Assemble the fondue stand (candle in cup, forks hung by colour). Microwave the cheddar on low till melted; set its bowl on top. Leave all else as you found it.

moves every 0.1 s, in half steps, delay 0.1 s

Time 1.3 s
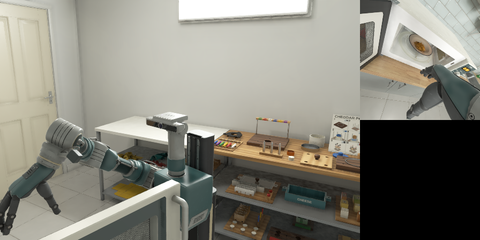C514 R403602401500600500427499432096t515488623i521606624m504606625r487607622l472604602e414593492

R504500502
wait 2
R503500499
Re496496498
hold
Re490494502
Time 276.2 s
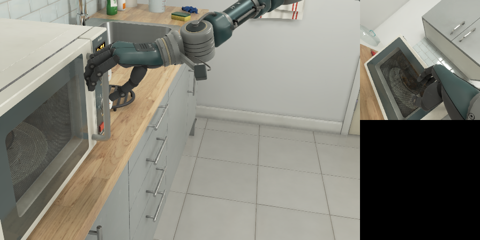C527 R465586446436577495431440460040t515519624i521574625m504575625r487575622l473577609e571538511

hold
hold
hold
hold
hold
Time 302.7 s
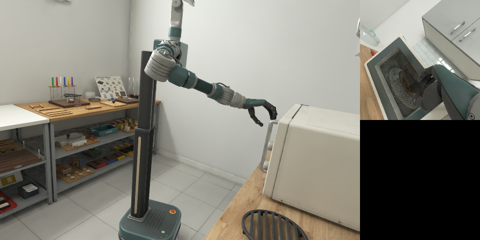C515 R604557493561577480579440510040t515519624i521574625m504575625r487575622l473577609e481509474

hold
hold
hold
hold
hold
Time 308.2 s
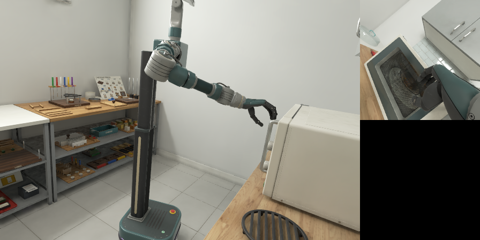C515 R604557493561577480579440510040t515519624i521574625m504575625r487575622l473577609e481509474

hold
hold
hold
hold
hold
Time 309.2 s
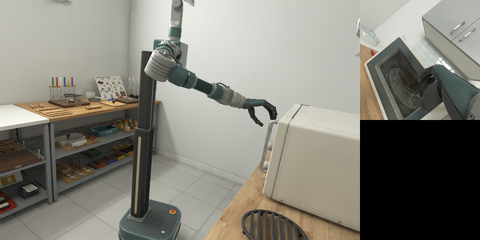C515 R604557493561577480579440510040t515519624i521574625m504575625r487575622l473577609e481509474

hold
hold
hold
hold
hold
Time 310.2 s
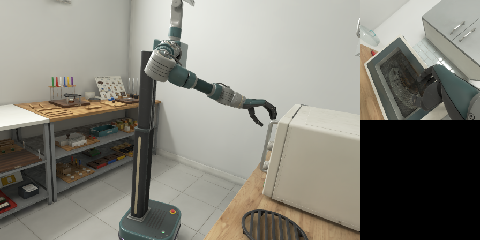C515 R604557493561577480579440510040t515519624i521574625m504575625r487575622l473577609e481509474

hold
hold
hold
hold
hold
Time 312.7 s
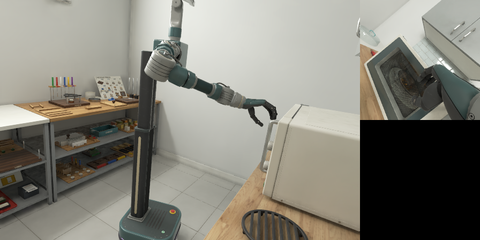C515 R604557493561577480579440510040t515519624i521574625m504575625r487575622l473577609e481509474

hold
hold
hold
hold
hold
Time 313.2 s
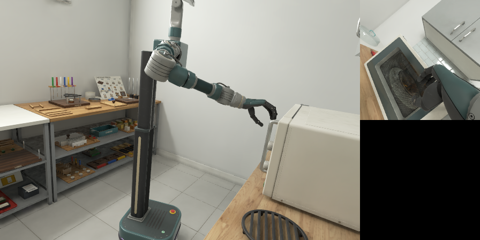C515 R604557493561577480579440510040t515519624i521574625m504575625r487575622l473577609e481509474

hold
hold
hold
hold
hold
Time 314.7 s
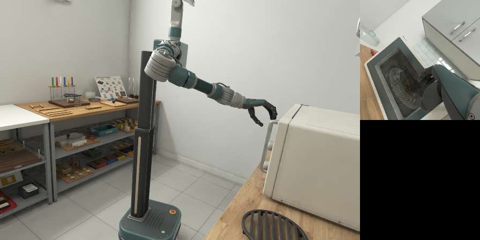C515 R604557493561577480579440510040t515519624i521574625m504575625r487575622l473577609e481509474

hold
hold
hold
hold
hold
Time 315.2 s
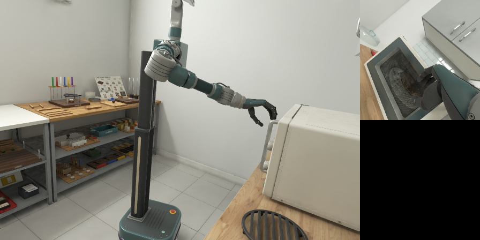C515 R604557493561577480579440510040t515519624i521574625m504575625r487575622l473577609e481509474

hold
hold
hold
hold
hold
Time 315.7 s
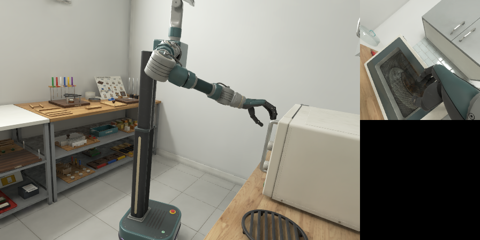C515 R604557493561577480579440510040t515519624i521574625m504575625r487575622l473577609e481509474

hold
hold
hold
hold
hold
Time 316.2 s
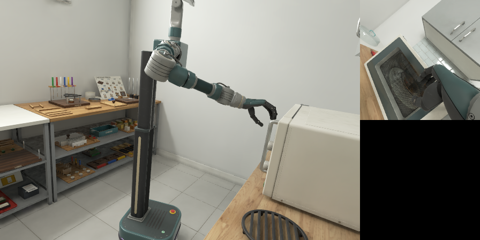C515 R604557493561577480579440510040t515519624i521574625m504575625r487575622l473577609e481509474

hold
hold
hold
hold
hold
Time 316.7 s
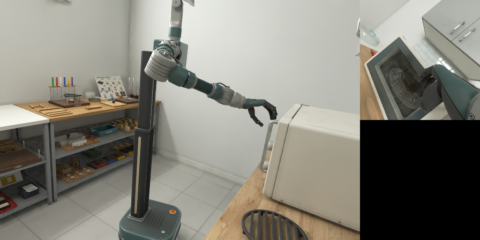C515 R604557493561577480579440510040t515519624i521574625m504575625r487575622l473577609e481509474

hold
hold
hold
hold
hold
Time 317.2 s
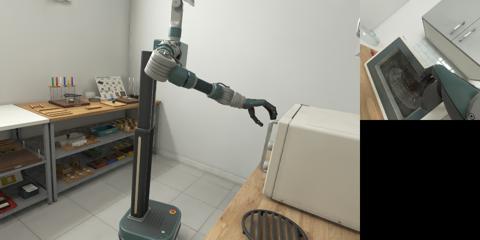C515 R604557493561577480579440510040t515519624i521574625m504575625r487575622l473577609e481509474

hold
hold
hold
hold
hold
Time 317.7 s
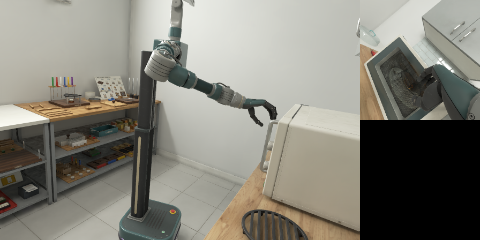C515 R604557493561577480579440510040t515519624i521574625m504575625r487575622l473577609e481509474

hold
hold
hold
hold
hold
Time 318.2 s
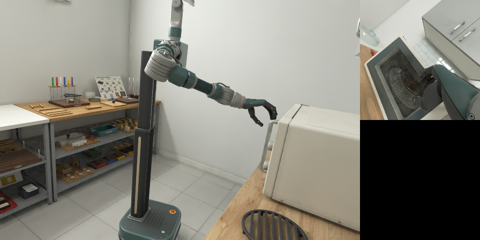C515 R604557493561577480579440510040t515519624i521574625m504575625r487575622l473577609e481509474

hold
hold
hold
hold
hold
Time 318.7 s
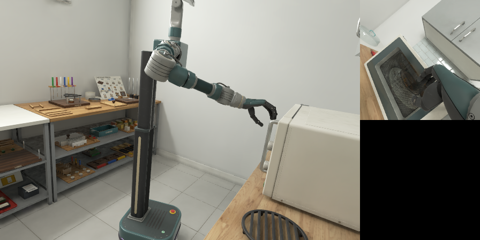C515 R604557493561577480579440510040t515519624i521574625m504575625r487575622l473577609e481509474

hold
hold
hold
hold
hold
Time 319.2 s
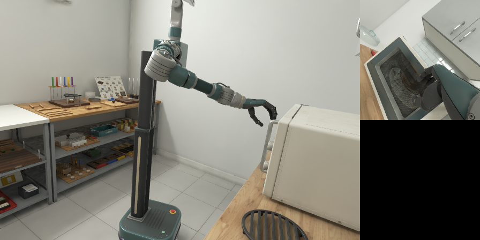C515 R604557493561577480579440510040t515519624i521574625m504575625r487575622l473577609e481509474

hold
hold
hold
hold
hold
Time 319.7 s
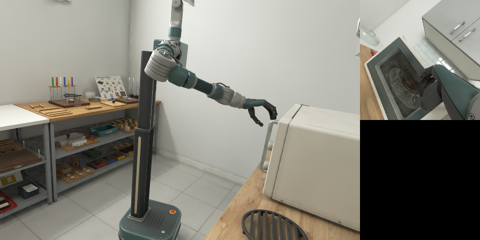C515 R604557493561577480579440510040t515519624i521574625m504575625r487575622l473577609e481509474

hold
hold
hold
hold
hold
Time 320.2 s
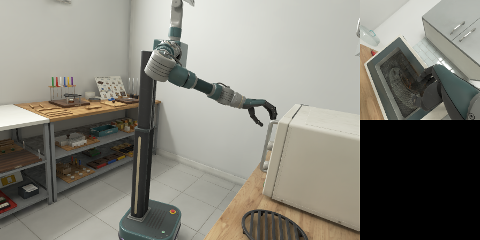C515 R604557493561577480579440510040t515519624i521574625m504575625r487575622l473577609e481509474

hold
hold
hold
hold
hold
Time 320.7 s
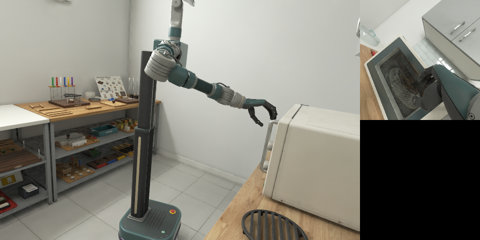C515 R604557493561577480579440510040t515519624i521574625m504575625r487575622l473577609e481509474

hold
hold
hold
hold
hold
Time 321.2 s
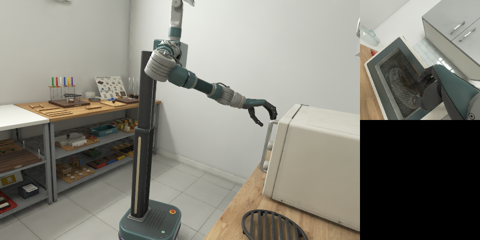C515 R604557493561577480579440510040t515519624i521574625m504575625r487575622l473577609e481509474

hold
hold
hold
hold
hold
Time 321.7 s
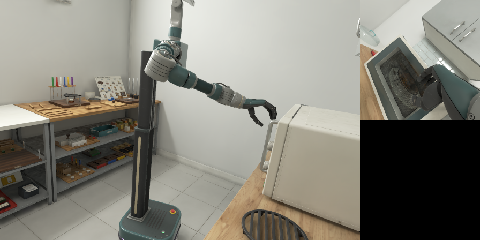C515 R604557493561577480579440510040t515519624i521574625m504575625r487575622l473577609e481509474

hold
hold
hold
hold
hold
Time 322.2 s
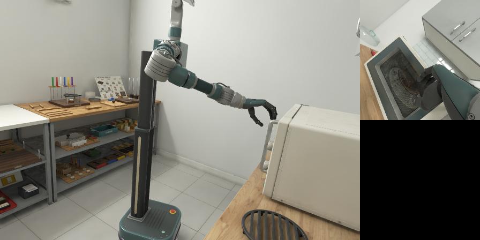C515 R604557493561577480579440510040t515519624i521574625m504575625r487575622l473577609e481509474

hold
hold
hold
hold
hold
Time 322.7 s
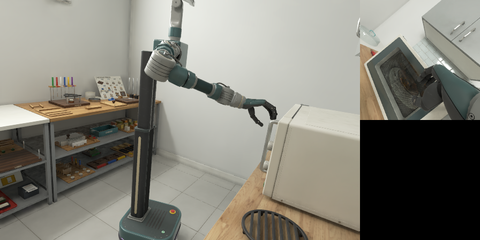C515 R604557493561577480579440510040t515519624i521574625m504575625r487575622l473577609e481509474

hold
hold
hold
hold
hold
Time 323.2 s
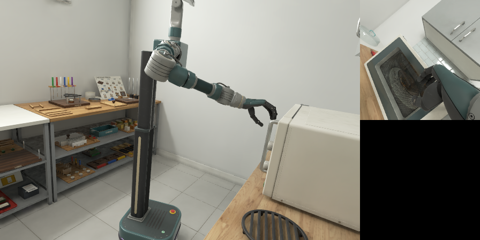C515 R604557493561577480579440510040t515519624i521574625m504575625r487575622l473577609e481509474

hold
hold
hold
hold
hold
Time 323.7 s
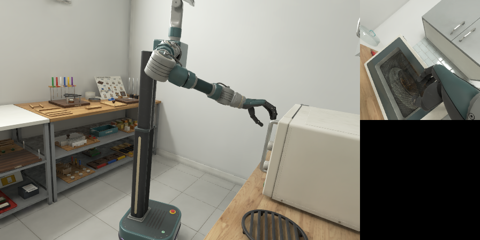C515 R604557493561577480579440510040t515519624i521574625m504575625r487575622l473577609e481509474

hold
hold
hold
hold
hold
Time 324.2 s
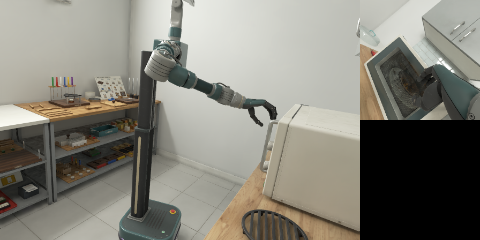C515 R604557493561577480579440510040t515519624i521574625m504575625r487575622l473577609e481509474

hold
hold
hold
hold
hold
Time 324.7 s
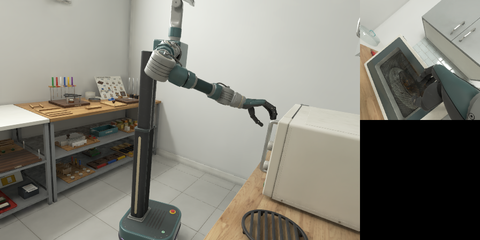C515 R604557493561577480579440510040t515519624i521574625m504575625r487575622l473577609e481509474

hold
hold
hold
hold
hold
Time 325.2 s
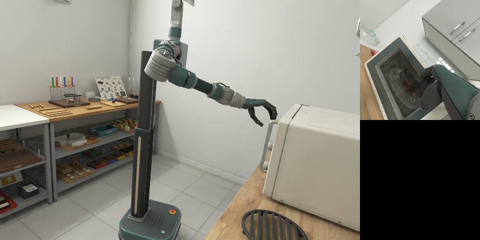C515 R604557493561577480579440510040t515519624i521574625m504575625r487575622l473577609e481509474

hold
hold
hold
hold
hold
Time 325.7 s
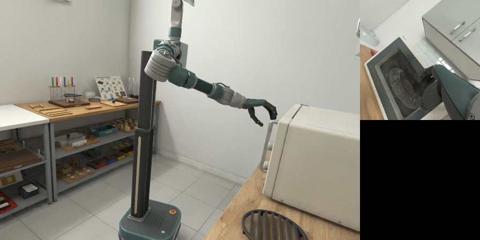C515 R604557493561577480579440510040t515519624i521574625m504575625r487575622l473577609e481509474

hold
hold
hold
hold
hold
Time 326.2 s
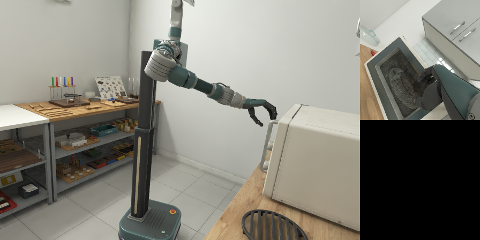C515 R604557493561577480579440510040t515519624i521574625m504575625r487575622l473577609e481509474

hold
hold
hold
hold
hold
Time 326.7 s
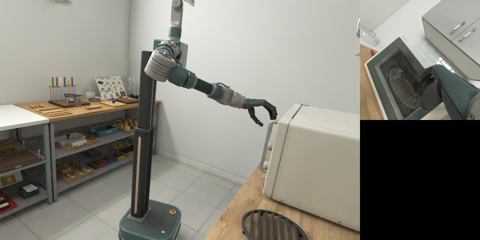C515 R604557493561577480579440510040t515519624i521574625m504575625r487575622l473577609e481509474

hold
hold
hold
hold
hold
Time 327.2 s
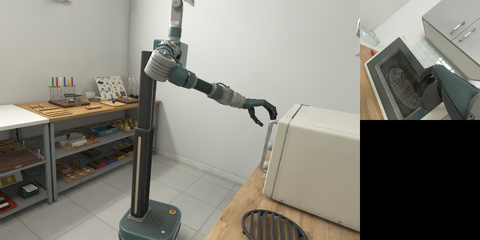C515 R604557493561577480579440510040t515519624i521574625m504575625r487575622l473577609e481509474

hold
hold
hold
hold
hold
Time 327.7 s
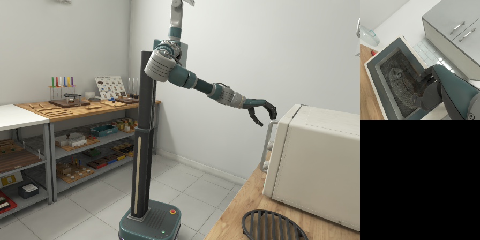C515 R604557493561577480579440510040t515519624i521574625m504575625r487575622l473577609e481509474

hold
hold
hold
hold
hold
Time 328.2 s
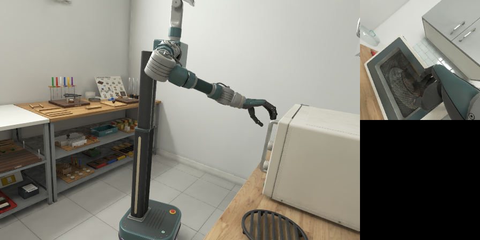C515 R604557493561577480579440510040t515519624i521574625m504575625r487575622l473577609e481509474

hold
hold
hold
hold
hold
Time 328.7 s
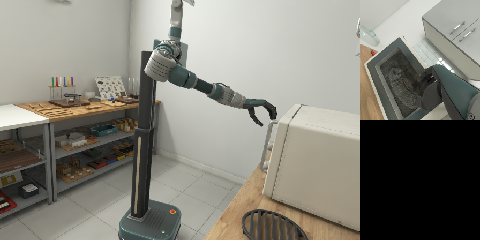C515 R604557493561577480579440510040t515519624i521574625m504575625r487575622l473577609e481509474

hold
hold
hold
hold
hold
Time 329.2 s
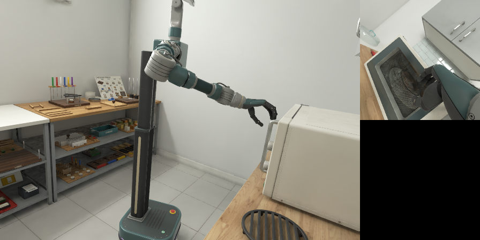C515 R604557493561577480579440510040t515519624i521574625m504575625r487575622l473577609e481509474

hold
hold
hold
hold
hold
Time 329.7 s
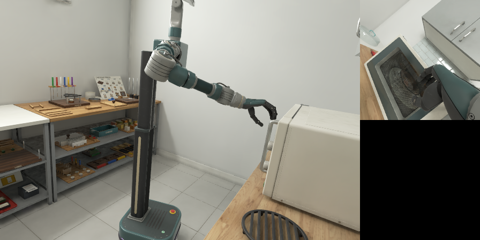C515 R604557493561577480579440510040t515519624i521574625m504575625r487575622l473577609e481509474

hold
hold
hold
hold
hold
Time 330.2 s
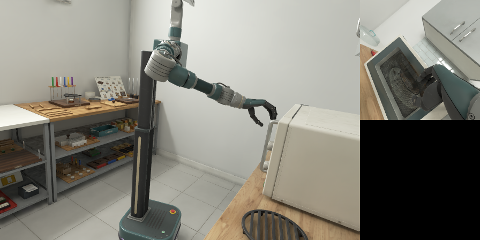C515 R604557493561577480579440510040t515519624i521574625m504575625r487575622l473577609e481509474

hold
hold
hold
hold
hold
